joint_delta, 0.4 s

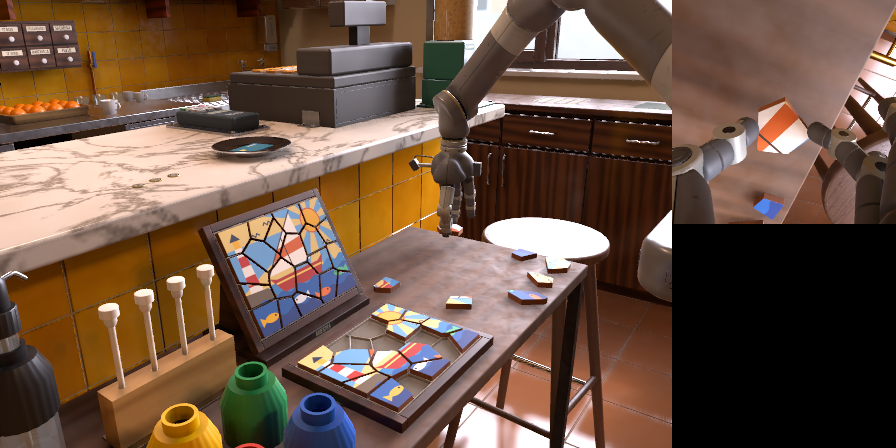R joints 2 41 -14 95 -2 53 38, 633 -126 60, 1 0 -100, 29 -96 0, 48, tips 0 -37 175, 30 98 175, 0 34 178, -30 101 174. Torso joints 708. Base. Camera -15 1039 517, 62 -71 -33, -76 -65 -3

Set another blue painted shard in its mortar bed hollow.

R367451459589524462701485t500505499i500497501m500491498r500497501 B500500500
